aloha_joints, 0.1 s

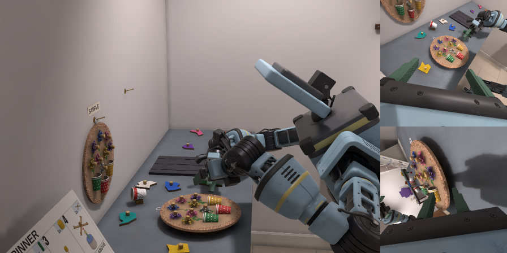R joints 89 46 -58 105 -78 56 50, 530 -86 842, 8 81 -58, -7 -57 -82, 40. L joints 65 82 -2 113 124 -72 150, 465 341 1049, 40 -71 -58, -86 -50 1, 110. Torso joints 307. Base. Camera 352 1472 1506, 16 -95 -26, -99 -16 -1
[1.132, 1.435, -0.042, 1.974, 2.156, -1.260, 2.625, 1.00, 1.562, 0.795, -1.018, 1.825, -1.362, 0.978, 0.868, 0.36, 0.307, 0.000, 0.000, 0.000]

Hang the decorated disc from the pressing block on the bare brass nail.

[1.131, 1.435, -0.041, 1.974, 2.156, -1.260, 2.625, 1.00, 1.552, 0.745, -1.047, 1.810, -1.414, 0.949, 0.890, 0.36, 0.307, 0.000, 0.000, 0.000]
